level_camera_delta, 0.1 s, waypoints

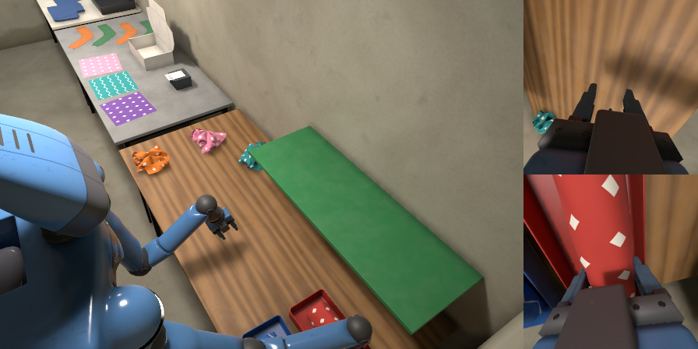R 326 1285 435, 11 99 7, 84 -13 52, 75. L -108 1215 864, 30 94 17, -80 34 -49, 50. Base. Camera 1348, 1 72 70, 100 -2 0

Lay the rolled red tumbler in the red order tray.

R480519488492500512492 L501500500500500500500 B500500500
